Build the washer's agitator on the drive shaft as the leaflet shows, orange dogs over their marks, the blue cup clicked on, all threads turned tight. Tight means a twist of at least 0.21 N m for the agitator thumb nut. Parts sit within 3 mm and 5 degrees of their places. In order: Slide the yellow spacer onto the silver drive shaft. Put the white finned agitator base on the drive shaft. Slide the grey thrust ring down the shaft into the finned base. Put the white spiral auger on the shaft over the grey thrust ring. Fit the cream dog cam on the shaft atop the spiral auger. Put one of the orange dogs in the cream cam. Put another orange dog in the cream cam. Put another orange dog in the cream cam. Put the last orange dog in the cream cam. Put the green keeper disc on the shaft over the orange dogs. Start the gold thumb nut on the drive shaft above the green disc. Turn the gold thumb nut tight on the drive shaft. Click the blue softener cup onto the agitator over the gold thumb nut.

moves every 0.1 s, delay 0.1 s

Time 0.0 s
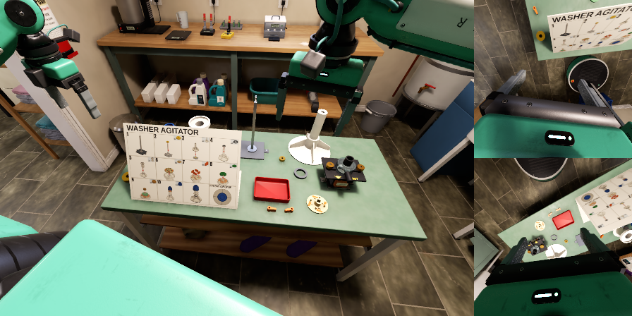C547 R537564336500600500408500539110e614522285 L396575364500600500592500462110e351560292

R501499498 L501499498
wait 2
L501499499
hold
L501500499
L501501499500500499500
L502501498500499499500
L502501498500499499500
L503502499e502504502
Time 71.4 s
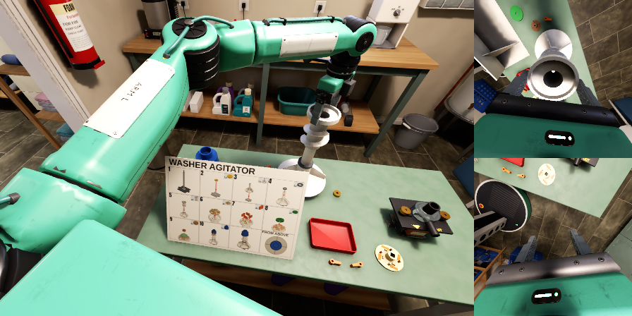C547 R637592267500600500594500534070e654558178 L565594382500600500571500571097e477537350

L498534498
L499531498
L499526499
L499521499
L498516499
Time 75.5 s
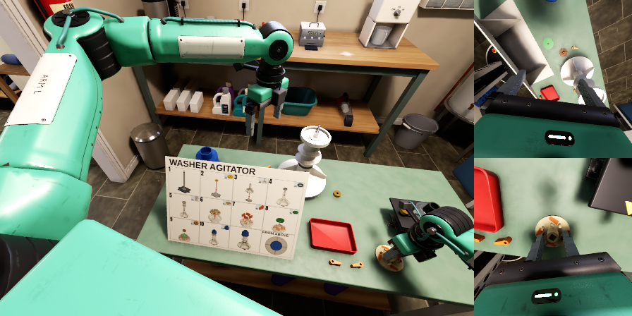C547 R624670303500600500598500521039e650597216 L519591371500600500571500571110e428533353

hold
hold
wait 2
R499499500500500500480
hold
hold
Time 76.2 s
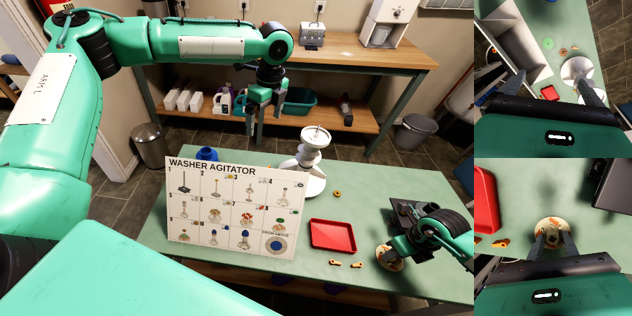C547 R624670303500600500598500521024e650598216 L519591371500600500571500571110e428533354

hold
R499491500
R497478502500499500494
R492466510500498500500
R483459521500496500500
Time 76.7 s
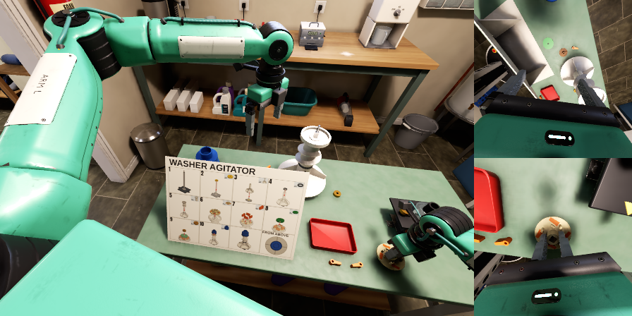C547 R623665304500600500598500522024e651596217 L519591371500600500571500571110e427533354

R475457532499494500500
R471458538500493500500
R470459540500493500500
R470459540500493500500
R469459540500493500500
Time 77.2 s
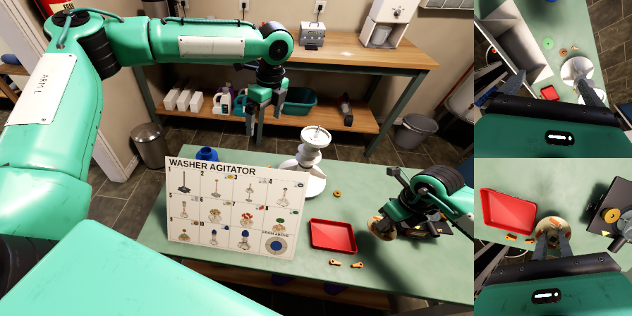C547 R610643322500600500595500533024e646595240 L519591371500600500571500571110e428533353

R469460540500493500500
R469460540501492499500e481483552
R469460540501492499500e481472551
R470460540500493500500e480466548
R470459540500493500500e477461547
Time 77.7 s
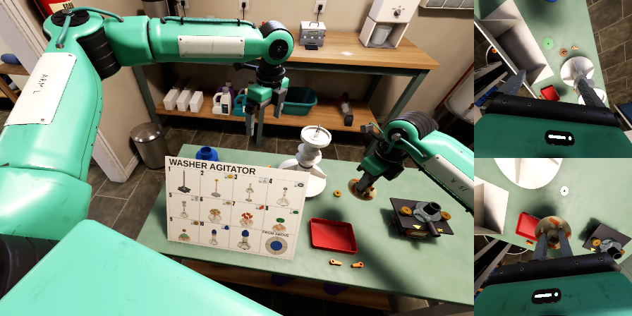C547 R592620346500600500589500546024e636583267 L519591371500600500571500571110e428532353

R470460539501493500500e474461544
R470459540501493500500e470459542
R471461539501493500500e466464539
R472463537501493500500
R476469530500494500500
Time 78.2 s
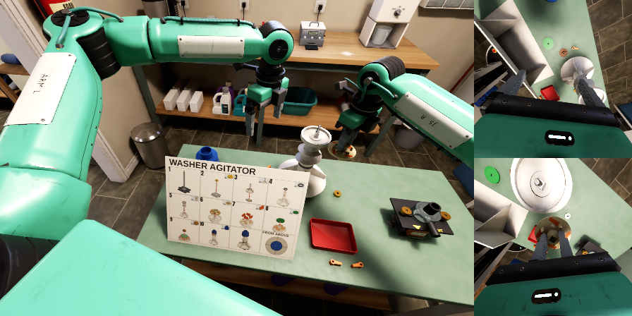C547 R578602365500600500583500556024e621563287 L519591371500600500571500571110e428532353

R483477521500496500500
R490486512501498500500
R497493504
hold
hold
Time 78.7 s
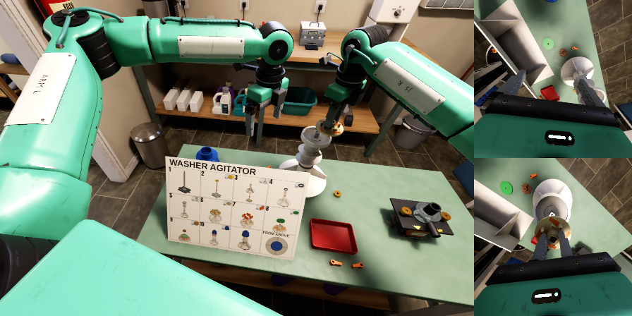C547 R572593374500600500580500561024e613559293 L519591370500600500571500571110e428533353

R500500498
hold
hold
hold
R501499498
hold
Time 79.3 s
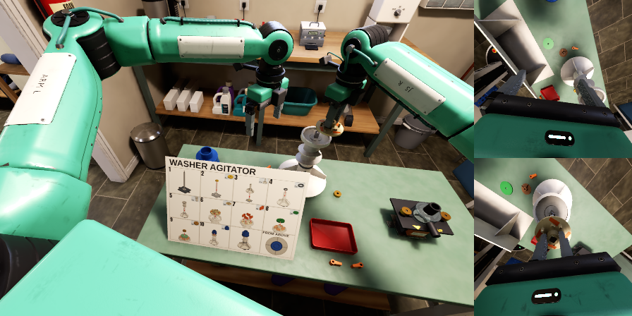C547 R572593373500600500580500561024e613559293 L519591370500600500571500571110e428533353

hold
hold
R494501508
R488503516
R487508517
R491512511
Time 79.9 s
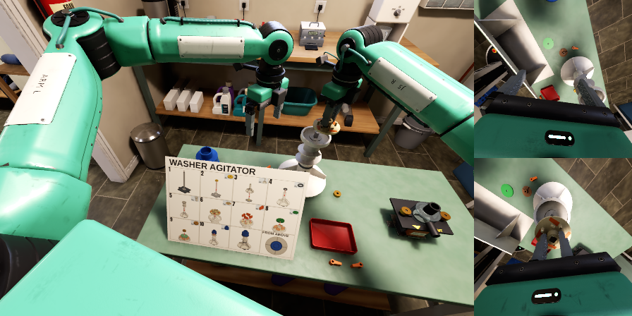C547 R568595379500600500580500561024e607558296 L519591370500600500571500571110e428533353

R496515504
R500514500
R501508498
hold
hold
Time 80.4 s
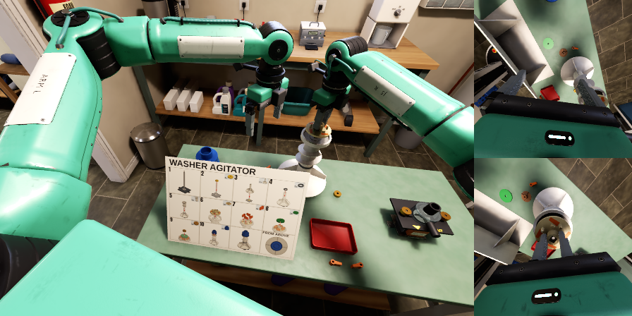C547 R567601380500600500580500561024e606561297 L519591370500600500571500571110e428533353

hold
hold
hold
R501498499
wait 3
R500500498
R500502498
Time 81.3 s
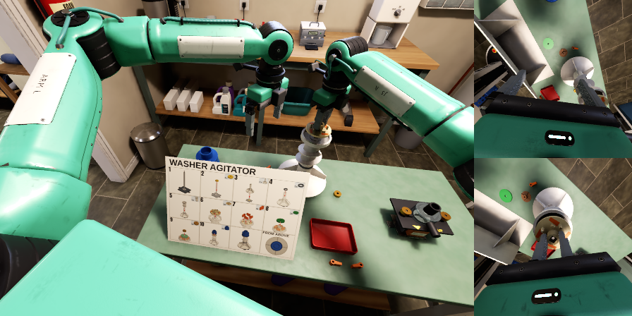C547 R568601380500600500580500561024e606561297 L519591370500600500571500571110e428533353

R501504498
R501504498
R500504498
R500504499
R500504499
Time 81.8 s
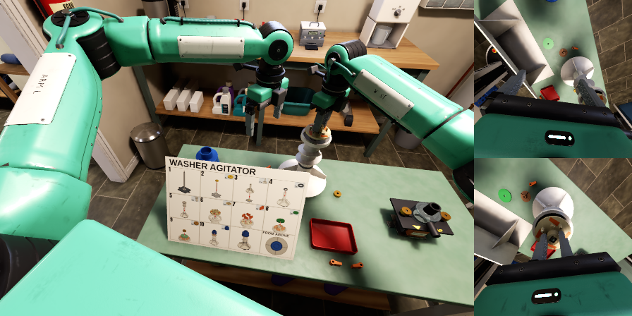C547 R568604380500600500580500561024e606563297 L519591370500600500571500571110e428533353

R500504498
R500504498
R500504499
R500503499
R500504498
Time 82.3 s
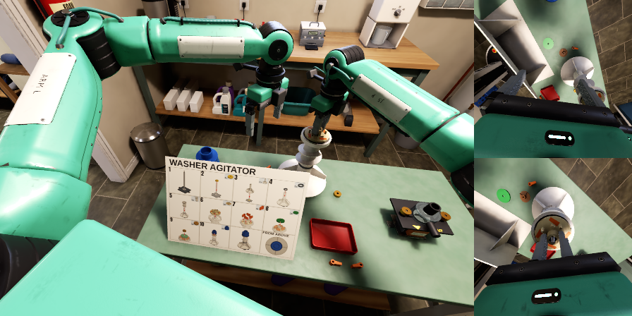C547 R568606380500600500580500561024e606564297 L519591370500600500571500571110e428533353

R500504498
R500504498
R500503499
hold
hold
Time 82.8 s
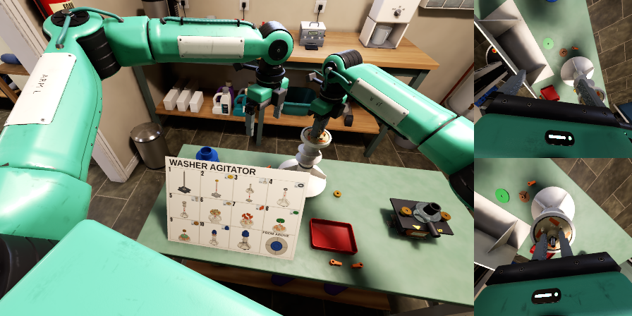C547 R568608380500600500580500561024e606565296 L519591371500600500571500571110e428533353

hold
R500500498500500500526
hold
hold
hold
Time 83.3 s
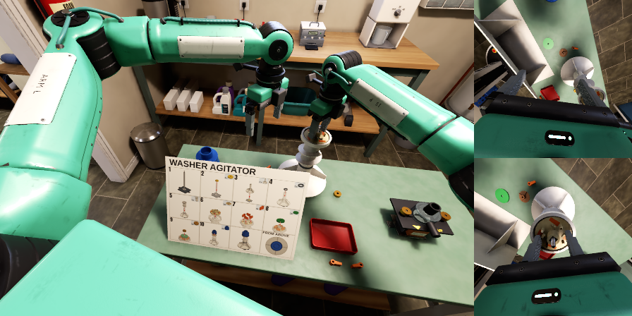C547 R568609380500600500580500561050e606565296 L519591370500600499571500571110e428533353

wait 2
R500491499
R500478499
R502475488500503500500
R504484469500508500500
R507501453500513500500 L501499498
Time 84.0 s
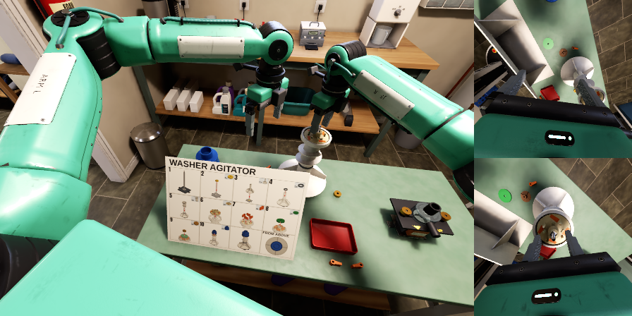C547 R568601377500600500581500558050e611562294 L519591370500600499571500571110e428533353

R509515444500516500500
R509524440500517501500
R508527439499517501500
R508527438499517500500
R508526439499517500500e529524462
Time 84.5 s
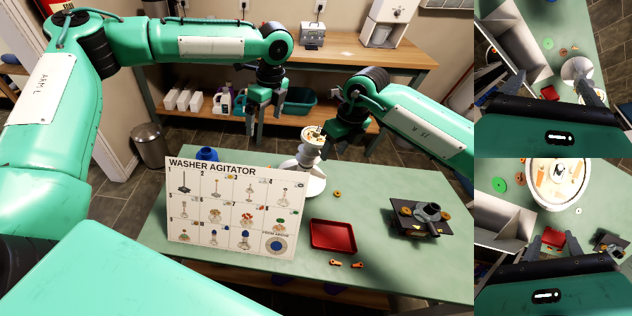C547 R572612345500600501596499529050e632573275 L519591371500600499571500571110e428533353

R508527440499517501500e526525460
R508528440499517501500
R508529440499517500500
R507533443499516500500
R506539449499515500500
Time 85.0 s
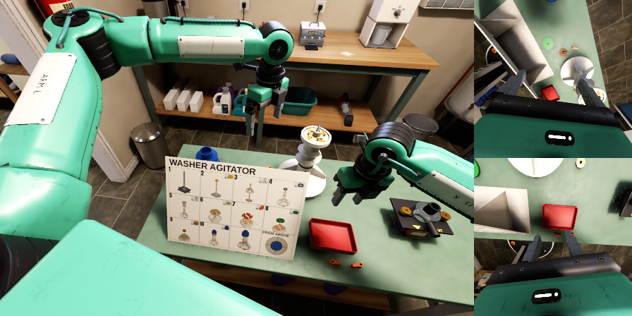C547 R576626317500600501600500502050e644584253 L519591371500600500571500571110e428533353

R505546455499515500500
R504551464499513500500
R503552475500510500500
R501546485500507500500
R500535493500504500500
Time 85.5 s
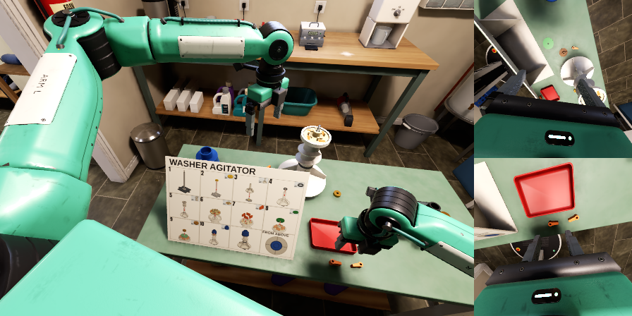C547 R579651299500600500598500479050e647595237 L519591371500600500571500571110e428533354

R500521498500502500500
R499509499
hold
hold
hold
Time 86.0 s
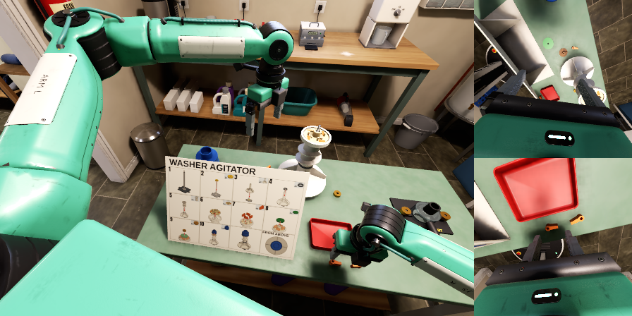C547 R579659298500600500597500477050e646598235 L519591371500600500571500571110e428533353

hold
hold
R499499501
hold
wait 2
R499508499
